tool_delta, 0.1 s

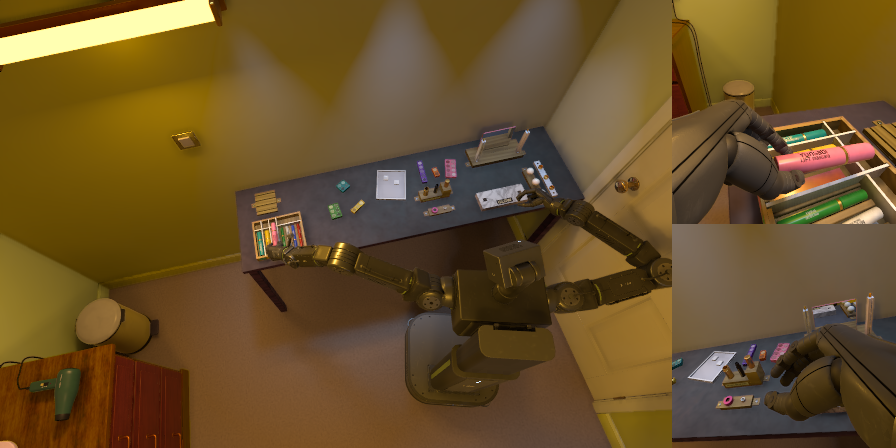R 582 1320 742, -81 58 6, 8 0 100, 14, tips 13 26 104, 20 52 105, 5 52 106, -9 33 56, -18 33 50. L -392 1506 688, -14 70 70, 98 -1 20, 8, tips 13 -24 104, 13 -51 106, 5 -37 52, -9 -35 47, -18 -34 43. Base. Camera 1586, -8 89 45, 100 8 0

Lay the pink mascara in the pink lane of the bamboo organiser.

R500500500500500500501t500500500i500500500m500500500r500500500l500500500 L491496510502501499492t501488497i502511497m500500500r500500500l500500500 B500500500
